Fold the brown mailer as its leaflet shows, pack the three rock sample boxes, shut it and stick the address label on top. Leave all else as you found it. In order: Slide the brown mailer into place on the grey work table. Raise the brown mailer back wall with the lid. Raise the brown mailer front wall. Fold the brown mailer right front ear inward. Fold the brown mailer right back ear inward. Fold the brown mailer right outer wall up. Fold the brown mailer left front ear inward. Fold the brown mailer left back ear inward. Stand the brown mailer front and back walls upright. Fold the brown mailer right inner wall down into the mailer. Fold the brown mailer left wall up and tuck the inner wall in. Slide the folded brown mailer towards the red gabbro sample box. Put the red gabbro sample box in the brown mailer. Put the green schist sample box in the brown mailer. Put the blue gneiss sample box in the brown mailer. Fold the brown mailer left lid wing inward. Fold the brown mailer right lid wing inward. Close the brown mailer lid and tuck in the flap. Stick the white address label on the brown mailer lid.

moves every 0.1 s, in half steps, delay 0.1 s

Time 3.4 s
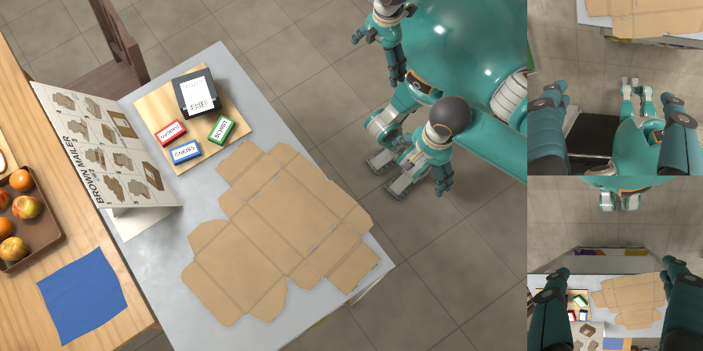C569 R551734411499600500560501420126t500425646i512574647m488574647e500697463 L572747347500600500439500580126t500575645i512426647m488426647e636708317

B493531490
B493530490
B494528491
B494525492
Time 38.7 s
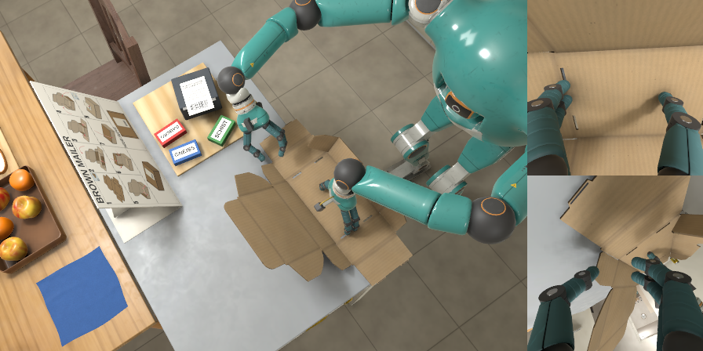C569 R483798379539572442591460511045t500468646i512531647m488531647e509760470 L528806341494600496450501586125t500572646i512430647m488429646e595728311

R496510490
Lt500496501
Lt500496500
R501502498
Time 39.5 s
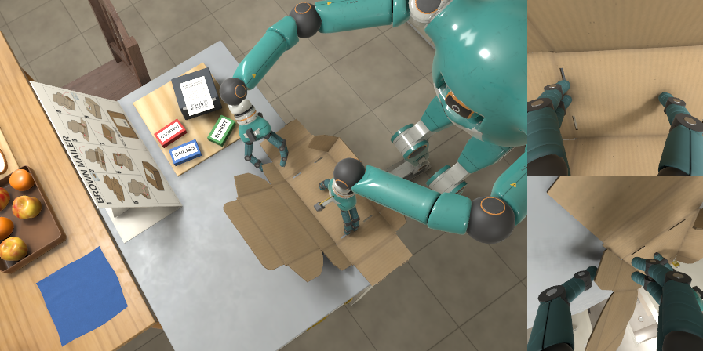C569 R485800373538573444592465516046t500468646i512531647m488531647e509761465 L528806341494600496450501586126t500572644i512430647m488429646e595728311

R526484506497470529500t500501500i500494500m500495500
R525482508498466532500i500494500m500495500
R525480501501464530500i500495500m500495500
R526480493502466529500t500502500i500499500m500499500
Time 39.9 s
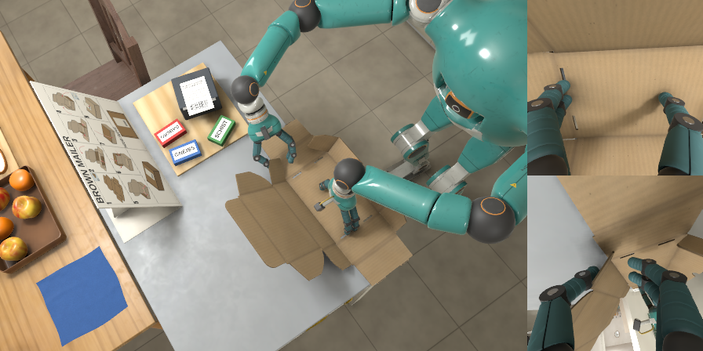C569 R491797375533580451591486538040t500468646i512525647m488526647e509758468 L528806341494600496450501586126t500572645i512430647m488429646e595728311

R532482480501472524500t500509498i500495498m500496499 Lt500495502
R535488471501478518500t500517495i500490496m500491497 Lm500510504
R538494459500486511500t500525491i500483494m500483494
R534498458500492506500t500520493i500486496
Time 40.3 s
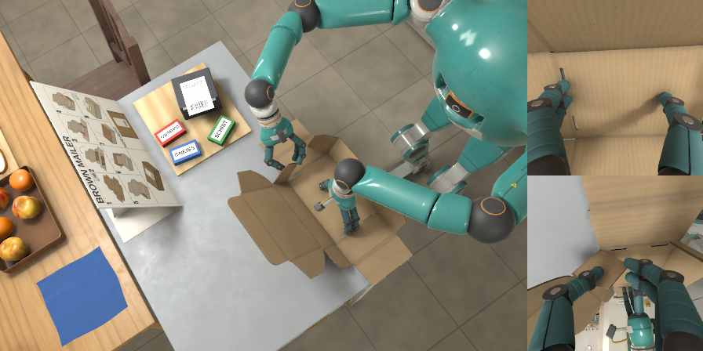C569 R498793370528586458583500555022t500479643i512517644m488519645e508755464 L528806341494600496450501586125t500572645i512430647m488429647e595728311

R503498493500500500500t500509498i500493499m500492499 Lt500496502
R469496535500506494500t500483508i500512505m500511505 Lm500510503
R458488550499510491500t500477509
R469482546497510492500t500485505m500511503 Lt500495502
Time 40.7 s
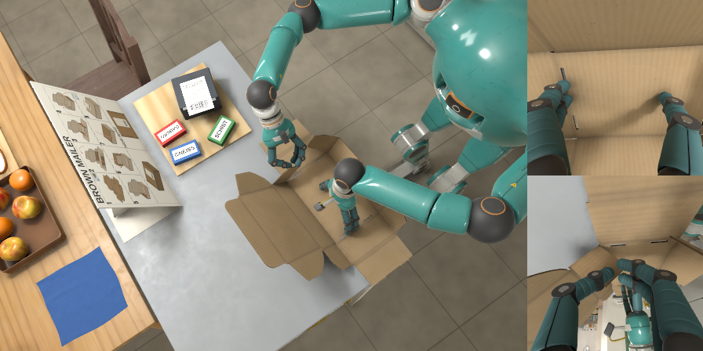C569 R497792372529586457584499554013t500485643i512514645m488515645e508754464 L528806341494600495450501586125t500572646i512430647m488429647e595728311

R485480548491506494500t500488501i500514501m500513501
R499486556486502499500t500491499i500513500m500513500 Lm500510502
R509502568478498502500m500510500
R517520582472496506500
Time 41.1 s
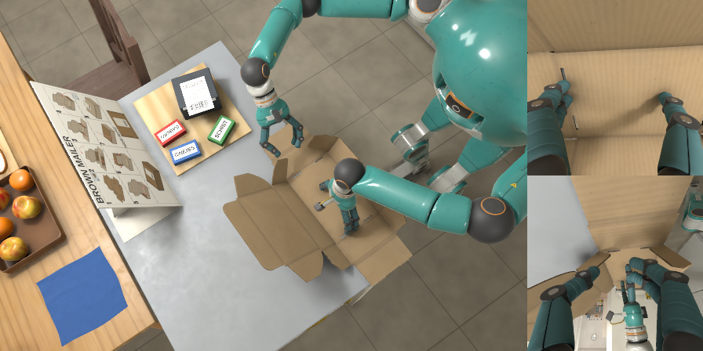C569 R495788383529581449586502551044t500468646i512529647m488530647e509754476 L528806341494600496450501586125t500572646i512430647m488429647e595728311

R519536592467492508500
R522546597463490507500e557474626
R520550594463492507500e563450611
R518550591465492507500e560454586
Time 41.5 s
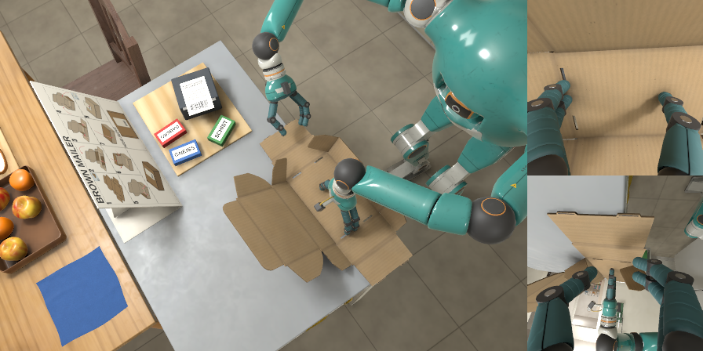C569 R500796403528567431582520553050t500466645i512533647m488533647e519752504 L528806341494600496450500586125t500572646i512430647m488429646e596728311

R516548588465492507500e552466564 Lt500495501m500510503
R518550589463492507500e543474548
R515542575469492507500
R506522539483496504500
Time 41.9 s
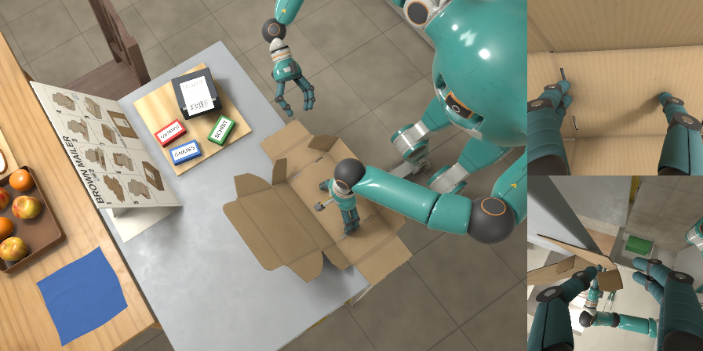C569 R504806423528549417578538549050t500466645i512533647m488533647e531744519 L528806341494600496450501586125t500572645i512430647m488429646e595728311

R501506509
Lt500494502m500510504
hold
hold
R497532490500500500500 Lm500511503
